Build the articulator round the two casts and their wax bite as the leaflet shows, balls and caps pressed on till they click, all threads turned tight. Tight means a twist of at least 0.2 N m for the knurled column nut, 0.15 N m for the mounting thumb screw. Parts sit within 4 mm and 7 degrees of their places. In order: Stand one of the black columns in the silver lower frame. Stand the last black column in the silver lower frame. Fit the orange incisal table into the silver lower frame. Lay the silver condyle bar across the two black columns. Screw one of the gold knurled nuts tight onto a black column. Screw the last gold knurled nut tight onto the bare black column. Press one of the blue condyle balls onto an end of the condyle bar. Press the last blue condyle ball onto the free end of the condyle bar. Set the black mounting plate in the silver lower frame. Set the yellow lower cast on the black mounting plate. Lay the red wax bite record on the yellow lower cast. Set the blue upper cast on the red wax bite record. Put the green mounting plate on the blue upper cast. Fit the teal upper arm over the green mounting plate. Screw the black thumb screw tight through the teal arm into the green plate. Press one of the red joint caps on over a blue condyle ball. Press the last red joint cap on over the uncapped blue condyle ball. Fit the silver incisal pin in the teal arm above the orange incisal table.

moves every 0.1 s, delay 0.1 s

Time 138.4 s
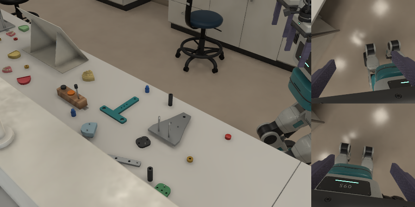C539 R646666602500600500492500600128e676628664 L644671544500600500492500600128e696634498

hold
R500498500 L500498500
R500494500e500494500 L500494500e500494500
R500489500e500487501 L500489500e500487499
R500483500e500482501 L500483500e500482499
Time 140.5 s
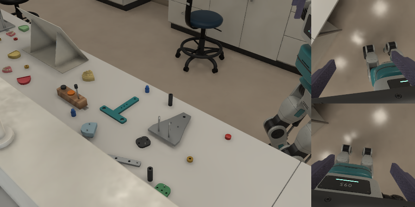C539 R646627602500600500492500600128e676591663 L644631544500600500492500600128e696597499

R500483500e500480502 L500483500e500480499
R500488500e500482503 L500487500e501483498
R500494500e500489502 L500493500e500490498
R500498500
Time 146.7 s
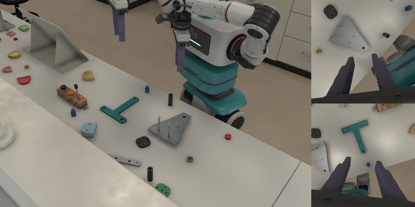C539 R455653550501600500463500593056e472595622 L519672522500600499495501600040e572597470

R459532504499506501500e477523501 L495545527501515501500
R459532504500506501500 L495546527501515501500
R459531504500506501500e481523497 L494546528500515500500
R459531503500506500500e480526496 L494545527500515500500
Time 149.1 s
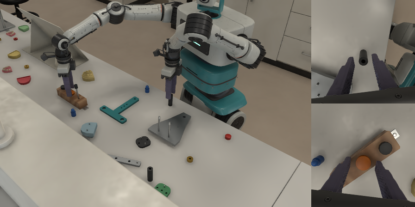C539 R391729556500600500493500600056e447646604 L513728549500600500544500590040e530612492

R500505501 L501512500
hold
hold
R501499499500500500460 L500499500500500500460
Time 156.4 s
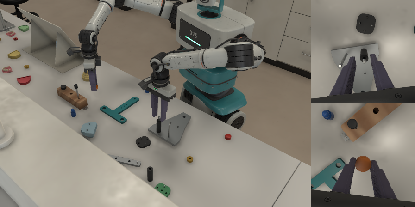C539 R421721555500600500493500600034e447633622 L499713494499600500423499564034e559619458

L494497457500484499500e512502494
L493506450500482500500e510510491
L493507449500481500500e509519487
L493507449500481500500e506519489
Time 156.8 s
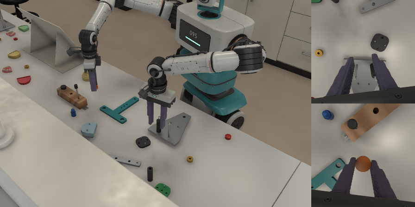C539 R421721555500600500493500600034e447633623 L496711475500600500410500544041e565620455

L493507450499482500500e503516492
L493506450499482500500e501519492
L493507450499481500500
L493508450499481500500
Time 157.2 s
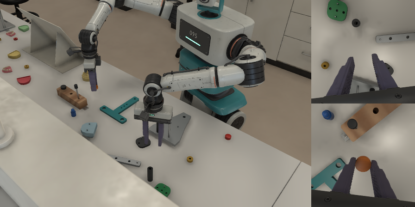C539 R421721555500600500493500600034e447633623 L493714453500600501401500516041e567628450

L493508454499483500500
L495514468499488500500
L497520483499494501500
L499515494
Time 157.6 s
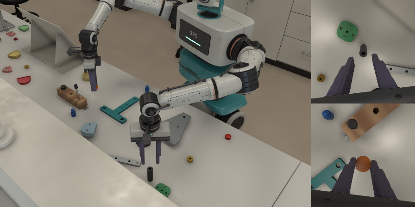C539 R421721555500600500493500600034e447633623 L491719436501600501400501494041e563635450

hold
hold
L499499500
hold
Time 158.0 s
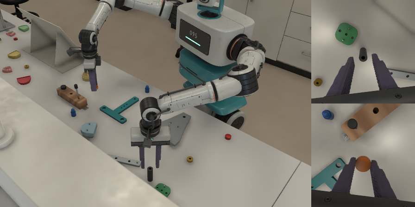C539 R421721555500600500493500600034e447633622 L491722435500600500400500494041e563637449

L500502500
L500511500
L500521500
L500524500500499499500e494508501
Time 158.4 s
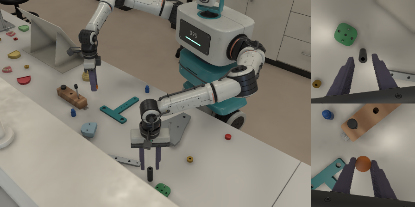C539 R421721555500600500493500600034e447633622 L491724435500600500400500494041e562638449

L500521500
L499512500500500500500
hold
hold
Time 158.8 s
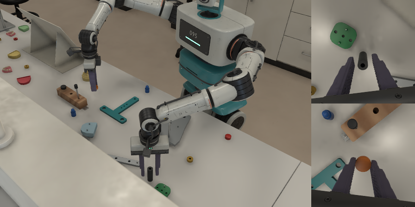C539 R421721555500600500493500600034e447633623 L491732435501600500400501493041e560641449

L500500500500500500460
hold
hold
hold
hold
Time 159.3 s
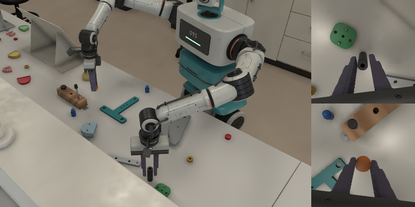C539 R421721555500600500493500600034e447633623 L491732435501600500400501493020e560641449

hold
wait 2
L501485502500501500500
L503470507500503500500
L508467521500509500500
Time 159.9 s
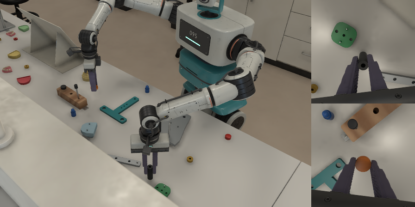C539 R421721555500600500493500600034e447633623 L491728435500600500400500494020e561640449

L513472535500515500500e519479499
L515475541500518500500e518480500
L516477543501519499500e516485500
L516478544501519499500e514486501
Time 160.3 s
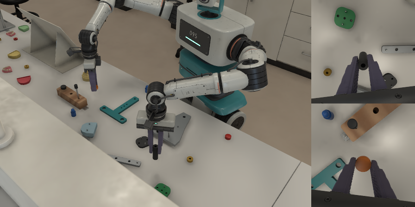C539 R421721555500600500493500600034e447633622 L496716451500600499402500517020e569631449

L516478544501519500500e512486502
L517478543501519499500
L517478544501519499500
L516479544501519499500
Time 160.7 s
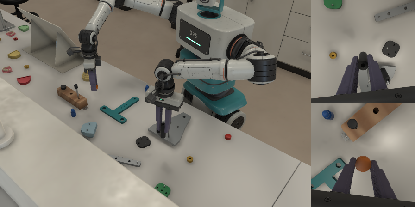C539 R421721555500600500493500600034e447633622 L504706470500600499411500545020e575625449

L515481541501518500500
L511494531501513500500
L507508519501508499500e495498502
L503512508
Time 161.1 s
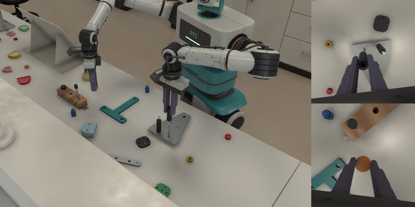C539 R421721555500600500493500600034e447633622 L510701485500600499424500564020e576622451

L500508502
L500504500
hold
hold
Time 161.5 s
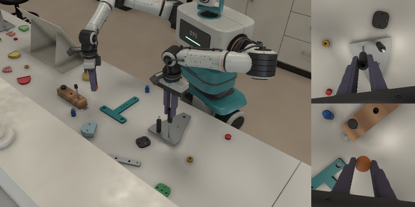C539 R421721555500600500493500600034e447633622 L510704486500600500425500566020e574622451

hold
L499500500
L499502500500500501500
L500504500
L500505500
L500505500
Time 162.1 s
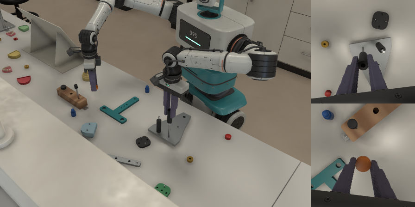C539 R421721555500600500493500600034e447633622 L510705486499600500425499566020e575622451

L500505500
L500505500
L500506500
L500506500
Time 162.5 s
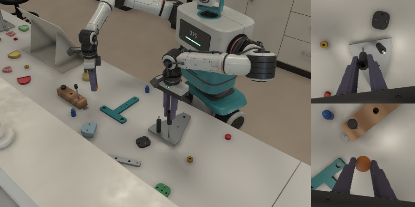C539 R421721555500600500493500600034e447633623 L510707486499600500425499566020e574623450

L500505500
L500500500
hold
hold
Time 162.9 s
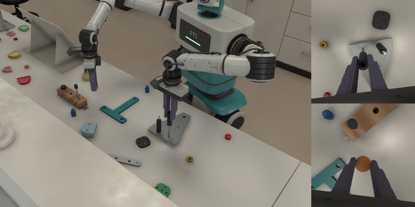C539 R421721555500600500493500600034e447633623 L510708486500600500425500566020e574624450

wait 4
L500499501
L500498501
L500498500499500500500
hold
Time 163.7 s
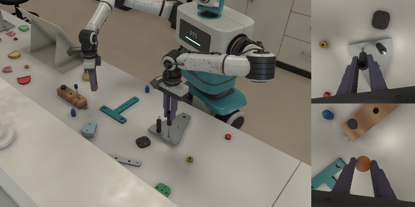C539 R421721555500600500493500600034e447633622 L510708487499600500425499566020e574624450

L501502500
L501504500
L500504500
L500503500
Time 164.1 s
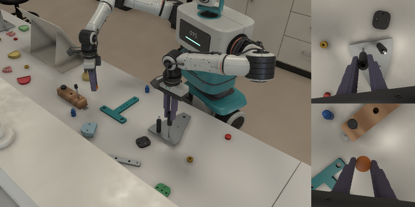C539 R421721555500600500493500600034e447633622 L510709487499600499425500566020e573624450

L500502500
L500501500
hold
hold
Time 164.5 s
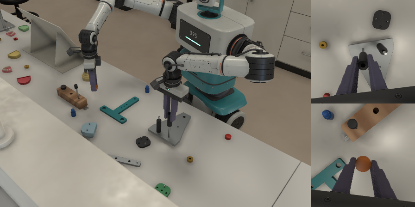C539 R421721555500600500493500600034e447633622 L510710487499600499425500566020e573624450

L500510500
L500521500
L500525500
L500524500
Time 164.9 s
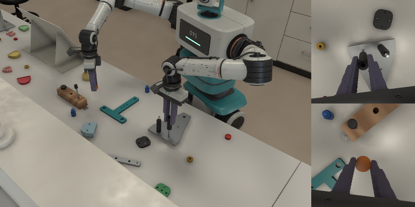C539 R421721555500600500493500600034e447633623 L510716487500600499425500566020e572626450

L500522500
L500520500e494506500
L500515500
L500509500
